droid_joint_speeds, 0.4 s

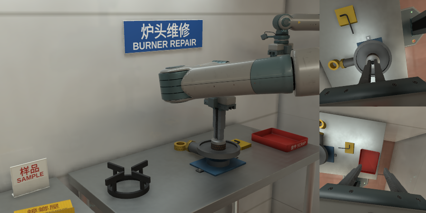R joints 108 48 -99 105 -77 91 -124, 585 -279 289, 0 0 -100, 0 -100 0, 84. L joints 81 36 -87 111 -98 90 160, 555 151 121, 0 0 -100, -100 8 0, 11. Torso joints 727. Base. Camera -298 1096 559, 77 -59 -24, -61 -79 -2

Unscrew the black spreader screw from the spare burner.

[0.00, 0.00, 0.00, 0.00, 0.00, 0.00, 0.00, 0.34, 0.01, 0.01, -0.01, 0.03, -0.01, -0.02, -0.36, 0.81, 0.000, 0.000, 0.000, 0.000]
